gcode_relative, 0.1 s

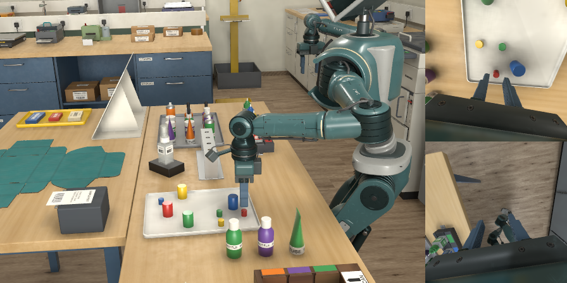R 308 -418 191, 0 0 -100, -82 -58 0, 52. L 205 545 55, 0 0 -100, 41 -91 0, 30. Base. Camera -236 1572 650, 43 -83 -36, -89 -45 -2

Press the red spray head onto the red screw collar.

T2 G91 G1 X0.0 Y-0.9 Z-10.0
